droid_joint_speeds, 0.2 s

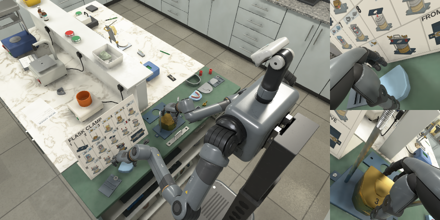R joints 25 17 -63 96 -7 -77 71, 499 44 979, 1 -1 -100, 100 2 1, 55, tips 16 -2 124, 28 94 125, 6 45 63, -14 43 57. L joints -16 48 -17 108 5 -56 64, 462 414 952, 1 0 -100, -88 -48 -1, 81, tips 16 3 124, 28 -95 125, 6 -95 125, -17 -95 121. Torso joints 868. Base. Camera -144 700 2180, 46 -44 -78, -69 -72 0

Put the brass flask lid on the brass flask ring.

[0.00, 0.00, 0.00, 0.01, 0.00, 0.00, 0.00, 0.41, -0.005, -0.031, -0.005, 0.000, 0.030, -0.005, 0.000, 0.000, 0.000, 0.000, -0.009, 0.000, 0.00, 0.00, 0.00, 0.01, 0.00, 0.00, 0.00, 0.15, 0.000, 0.000, 0.000, 0.000, 0.000, 0.000, 0.000, 0.000, 0.000, 0.000, 0.000, 0.000, 0.000, 0.000, 0.000, 0.00]
